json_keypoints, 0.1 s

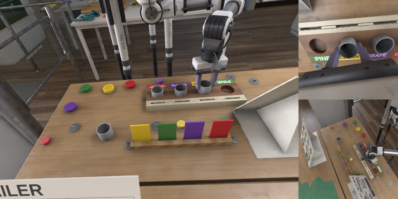R 647 43 61, -1 0 -100, -24 -97 0, 49. Base. Camera 1045 -323 478, -70 22 -68, 38 92 -9
{"arm": {"points": [648.3, 42.9, 181.1, 655.4, 76.5, 61.1, 639.0, 9.6, 61.1]}, "base": [0.0, 0.0, 0.000]}

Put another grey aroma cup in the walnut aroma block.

{"arm": {"points": [648.3, 43.0, 176.1, 653.6, 69.1, 56.1, 640.8, 17.0, 56.2]}}
